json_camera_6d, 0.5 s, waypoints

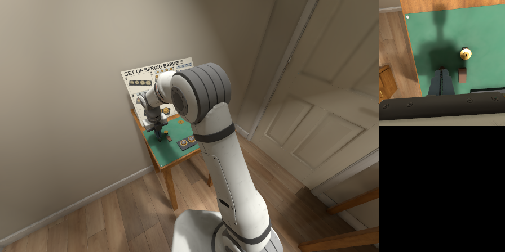R -167 50 744, 0 72 70, 85 -37 38, 3. Base. Camera 595, 0 -72 -70
{"arm": {"position": [-0.167, 0.050, 0.744], "rotation": [-0.528, -0.594, 0.607, 0.849, -0.368, 0.378], "gripper": 0.003}, "base": [0.000, 0.000, 0.000]}

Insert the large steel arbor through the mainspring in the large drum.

{"arm": {"position": [-0.108, 0.021, 0.733], "rotation": [-0.529, -0.594, 0.606, 0.849, -0.370, 0.378], "gripper": 0.000}, "base": [0.000, 0.000, 0.000]}
